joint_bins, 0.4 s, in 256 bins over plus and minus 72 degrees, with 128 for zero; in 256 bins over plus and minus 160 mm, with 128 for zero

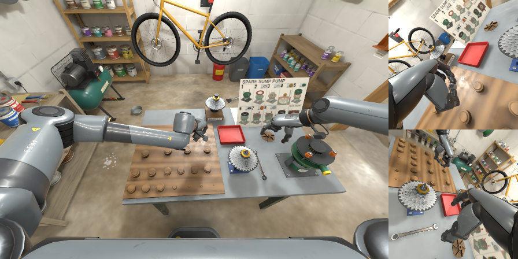R joints 59 100 -78 112 123 -36 -46, 504 -357 207, 0 -1 -100, 61 80 -1, 50, tips 16 1 124, 28 91 125, 6 44 75, -13 40 66. L joints 70 44 -94 107 31 -49 75, 547 -28 144, 1 0 -100, -87 49 0, 5, tips 17 -30 107, 25 -58 109, 6 -44 68, -13 -42 60. Torso joints 797. Base. Head 0 50. Camera 127 0 706, 64 0 -77, 0 -100 0

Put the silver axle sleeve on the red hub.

128 128 128 128 128 128 128 132 128 128 128 128 128 128 128 128 128 128 128 128 136 110 131 128 135 118 128 2 128 128 128 128 128 128 128 128 128 128 128 128 129 128 128 128 128 128
